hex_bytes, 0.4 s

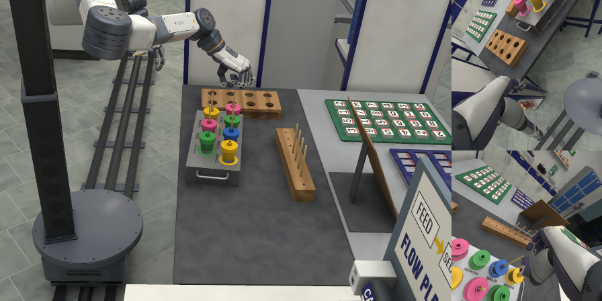R 80 691 1310, 7 100 -4, 99 -7 -12, 6, tips 18 32 106, 18 63 108, 6 43 74, -10 40 66, -22 39 60. L -245 823 1744, -28 96 10, -91 -29 28, 96, tips 15 12 123, 21 -106 124, 4 -106 125, -13 -107 122, -28 -104 102. Base. Camera 953, 4 57 82, 100 -7 0

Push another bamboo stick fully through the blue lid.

7F97E792A7EA7E47FEEEC800800800800800800800800800800800800800800800800800800800800800000800800800800800800800800800800800800800800800800800800
